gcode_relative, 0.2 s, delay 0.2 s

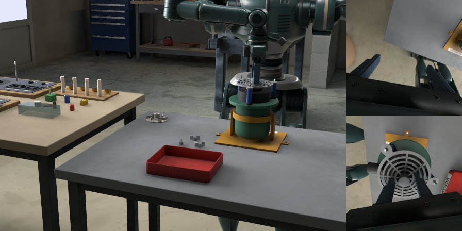R 394 -13 225, 0 0 -100, 98 20 0, 46. L 299 373 310, 0 0 -100, 0 -100 0, 110. Base. Camera 2080 114 599, -93 -23 -29, -24 97 0

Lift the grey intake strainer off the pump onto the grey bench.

T1 G91 G1 X0.0 Y0.1 Z-0.3 A0.0 B0.0 C0.0 S0.0
